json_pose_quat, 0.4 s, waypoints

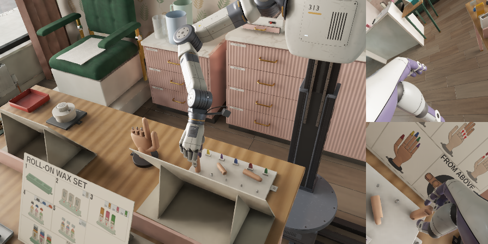R 557 -291 68, 0 0 -100, 99 15 0, 19, tips 15 23 124, 15 70 126, 7 44 74, -10 40 66, -21 39 59. L 450 250 431, 0 0 -100, -94 -34 0, 96, tips 15 12 123, 21 -106 124, 4 -106 125, -13 -107 122, -28 -104 102. Base. Camera 1269 137 913, -65 -43 -62, -50 86 -8
{"right": {"position": [0.557, -0.291, 0.068], "rotation": [0.000, -0.650, -0.760, 0.001], "gripper": 0.019, "thumb": [0.015, 0.023, 0.124], "index": [0.015, 0.070, 0.126], "middle": [0.007, 0.044, 0.074], "ring": [-0.010, 0.040, 0.066], "little": [-0.021, 0.039, 0.059]}, "left": {"position": [0.450, 0.250, 0.431], "rotation": [0.001, -0.819, 0.573, 0.001], "gripper": 0.096, "thumb": [0.015, 0.012, 0.123], "index": [0.021, -0.106, 0.124], "middle": [0.004, -0.106, 0.125], "ring": [-0.013, -0.107, 0.122], "little": [-0.028, -0.104, 0.102]}, "base": [0.000, 0.000, 0.000]}

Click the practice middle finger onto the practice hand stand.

{"right": {"position": [0.557, -0.292, 0.070], "rotation": [0.001, -0.650, -0.760, 0.001], "gripper": 0.006, "thumb": [0.015, 0.031, 0.124], "index": [0.015, 0.059, 0.126], "little": [-0.021, 0.039, 0.058]}}
